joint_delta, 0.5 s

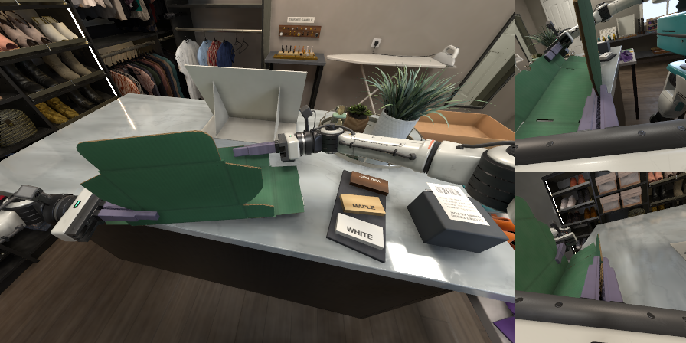R joints 83 30 -102 71 2 46 -81, 555 55 115, 1 99 -16, 92 -8 -39, 4. L joints 8 70 -22 91 -27 78 -105, 384 250 62, 4 -99 -14, -100 -3 -7, 3. Torso joints 380. Base. Head 0 45. Camera 151 -1 432, 71 0 -70, 0 -100 0

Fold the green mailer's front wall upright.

R387515567478499536261496 L522552486578431429567497
